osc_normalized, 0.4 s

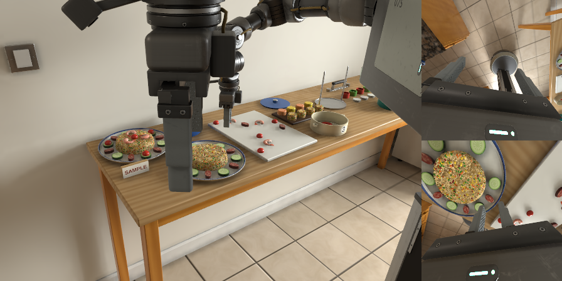R 467 -391 126, 0 0 -100, -13 -99 0, 29. L 514 370 441, 0 0 -100, 0 -100 0, 110. Camera 477 669 604, 4 -89 -46, -100 -5 1

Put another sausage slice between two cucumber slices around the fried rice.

[-0.429, -0.368, -0.056, -0.002, -0.013, -0.456, 0.47, 0.000, -0.001, 0.000, 0.000, 0.000, 0.000, -1.00]
